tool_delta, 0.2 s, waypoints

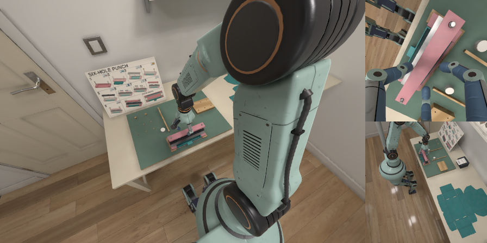R 16 574 345, 5 100 -8, -43 10 90, 56, tips 0 -36 147, 31 18 147, -31 18 147. Base. Head -26 56. Camera 1469, 0 83 56, 100 0 0

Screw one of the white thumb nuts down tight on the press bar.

R505503482499499485491t500505500i496497500m504498500 B500500500
